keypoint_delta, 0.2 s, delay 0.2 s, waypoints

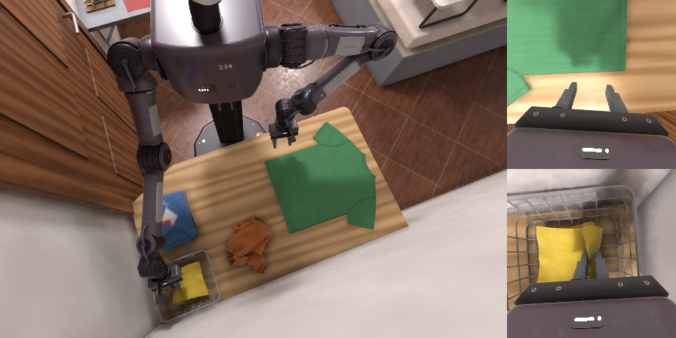R -289 1122 -161, 15 90 -41, -94 0 -35, 13. L 135 1084 407, 5 97 -26, -98 0 -19, 55. Base. Camera 1159, 1 96 26, 100 -1 0

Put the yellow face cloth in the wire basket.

R499497499527502510467501488 L500500500 B500500500
